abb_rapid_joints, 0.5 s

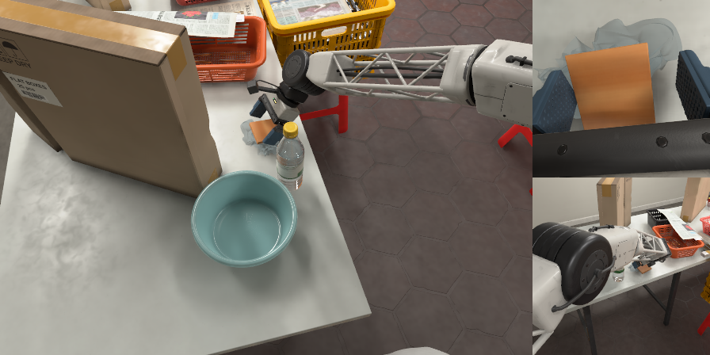R joints 15 46 27 47 48 52 86, 1202 -205 786, 41 49 -77, 77 -64 0, 94. Camera 831 368 1597, 30 -45 -84, -87 -49 -4
MoveAbsJ [15.1,46.3,27.0,47.4,48.2,51.5,86.3], vmax, fine, tool0;
g_MoveTo 93.7;

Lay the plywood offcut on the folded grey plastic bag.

MoveAbsJ [14.6,44.1,24.8,48.4,44.2,52.4,92.5], vmax, fine, tool0;
